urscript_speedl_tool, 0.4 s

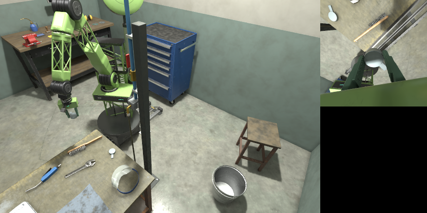R -589 869 875, 0 100 0, -95 0 -31, 47. Base. Camera 1744, 1 66 75, 100 -1 0

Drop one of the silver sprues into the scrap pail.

speedl(in_tool([-0.200, -0.087, -0.070, 0.00, 0.00, 0.00]), a=5)
rq_move(174)
set_base([0.000, 0.000, 0.000])
